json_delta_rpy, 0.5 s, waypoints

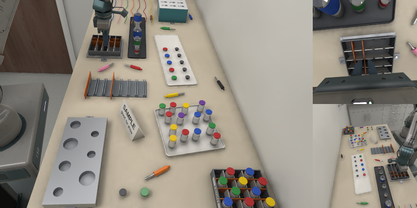R 419 437 27, -1 0 -100, -18 -98 0, 16. Camera 403 -495 587, 20 66 -72, 97 -22 7

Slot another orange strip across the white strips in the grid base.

{"arm": {"position": {"x": -10.6, "y": -32.2, "z": 37.1}, "rotation": {"roll": 0.2, "pitch": -0.2, "yaw": 6.6}}}
